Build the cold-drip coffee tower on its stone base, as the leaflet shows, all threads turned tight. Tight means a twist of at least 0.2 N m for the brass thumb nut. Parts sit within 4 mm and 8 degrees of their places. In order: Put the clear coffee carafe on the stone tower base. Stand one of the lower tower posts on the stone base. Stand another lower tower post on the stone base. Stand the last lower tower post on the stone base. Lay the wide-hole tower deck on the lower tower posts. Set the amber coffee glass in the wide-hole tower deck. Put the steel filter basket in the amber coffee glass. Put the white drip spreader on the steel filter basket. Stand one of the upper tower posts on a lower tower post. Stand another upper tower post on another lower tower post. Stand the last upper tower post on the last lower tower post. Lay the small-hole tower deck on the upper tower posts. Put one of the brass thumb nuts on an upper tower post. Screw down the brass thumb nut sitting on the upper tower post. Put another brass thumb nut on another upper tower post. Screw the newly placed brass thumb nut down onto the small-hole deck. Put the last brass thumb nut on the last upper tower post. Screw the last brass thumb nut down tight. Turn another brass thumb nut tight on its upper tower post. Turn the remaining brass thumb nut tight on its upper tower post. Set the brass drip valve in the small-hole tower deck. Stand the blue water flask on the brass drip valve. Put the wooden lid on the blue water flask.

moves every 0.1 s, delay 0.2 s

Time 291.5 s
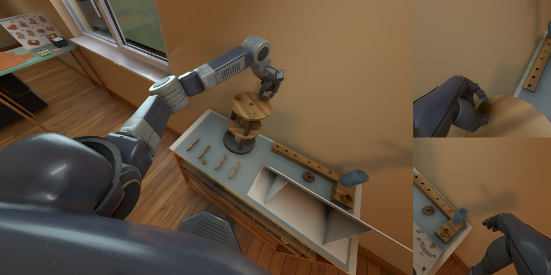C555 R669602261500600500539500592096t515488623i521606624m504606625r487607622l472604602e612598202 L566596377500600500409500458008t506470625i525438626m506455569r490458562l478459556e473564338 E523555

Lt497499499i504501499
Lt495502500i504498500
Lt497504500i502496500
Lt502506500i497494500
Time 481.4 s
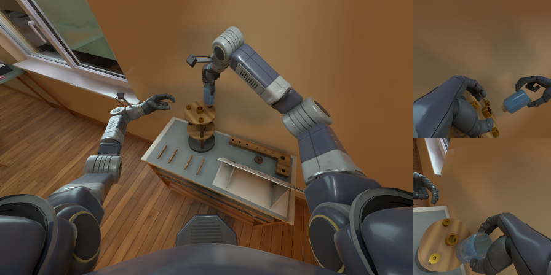C555 R499588386500600500469500595050t515512624i524577625m507578625r490543555l478542551e568566319 L456612383598500482482500402044t514483624i524424625m506424626r490459566l479461559e420602292 E499555

R487524503
R498521500t503524496m499487497
R503511498
R502503498
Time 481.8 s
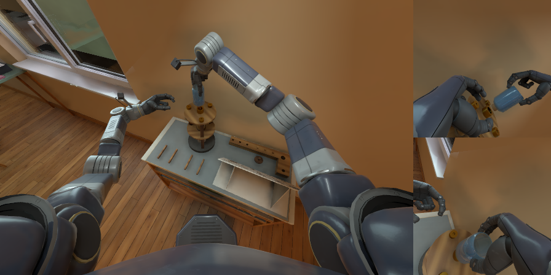C555 R492597388501600500469500595050t515512624i524577625m507578625r490543555l478542551e562569319 L456612383598500482482500402044t514483624i524424625m506424626r490459566l479461559e420602292 E499555

hold
hold
hold
hold
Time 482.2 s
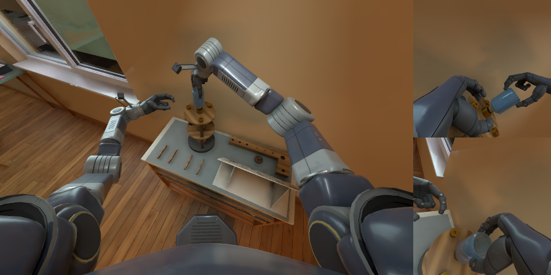C555 R492598388500600500469500595050t516512624i524577625m506577625r490543555l478542551e562570319 L456612383598500482482500402044t514483624i524424625m506424626r490459566l479461559e420602292 E499555

R503499498
R504499498
hold
Rt501525496m500488497
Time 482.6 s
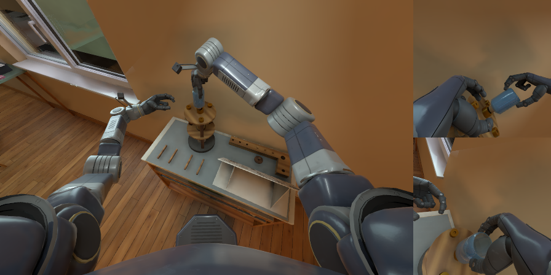C555 R492598388500600500469500595050t516512624i524577625m506577625r490543555l478542551e562570319 L456612383598500482482500402044t514483624i524424625m506424626r490459566l479461559e420602292 E499555

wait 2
R501500499
R502501500
R502502499
R502503499
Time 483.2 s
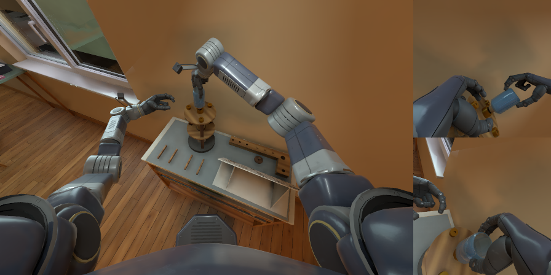C555 R492598388500600500469500595050t516512624i524577625m506578625r490543555l478542551e562570319 L456612383598500482482500402044t514483624i524424625m506424626r490459566l479461559e420602292 E499555

R501504499
R501504498t500525496
R501503498
R501503498
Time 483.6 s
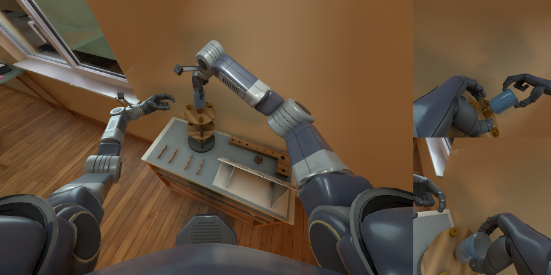C555 R492600388500600500469500595050t515512624i524577625m506578625r490543555l478542551e562571319 L456612383598500482482500402044t514483624i524424625m506424626r490459566l479461559e420602292 E499555

R501503498
R501503499
R501503499
R501504498
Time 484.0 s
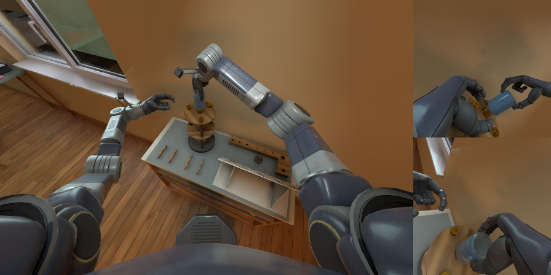C555 R492602388500600500469500595050t514512624i524577625m506578625r490543555l478542551e563572319 L456612383598500482482500402044t514483624i524424625m506424626r490459566l479461559e420602292 E499555

R501503498
hold
hold
Rt501513499i499494499m500494499
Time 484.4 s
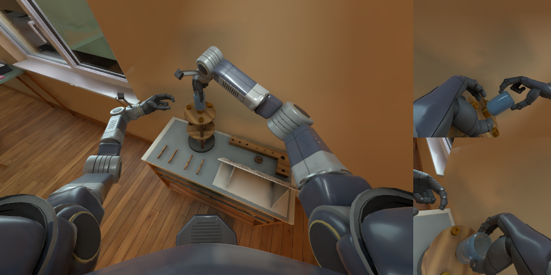C555 R492603389500600500469500595050t514512624i524577625m506578625r490543555l478542551e563573319 L456612383598500482482500402044t514483624i524424625m506424626r490459566l479461559e420602292 E499555

Rt501500500i500500501m500499500
Rt500499500i500502500m500501500
Rt500498500i500503500m500503500
Rt500497500i500504500m500504500
Rt500493500i500509500m500509500r500499502l500499501
Ri500509500m500509500r500498506l501498505
Rt501496500r500499505l500499504
